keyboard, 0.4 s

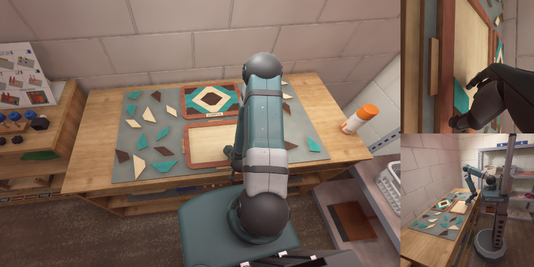R 183 861 419, 51 82 24, -61 15 77, 42, tips 15 8 124, 15 87 126, 6 43 74. Base. Head -13 57. Camera 906, 0 84 54, 100 0 0

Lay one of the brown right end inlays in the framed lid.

> d20 r32 w22 e7 j3 index 0 -1 -1
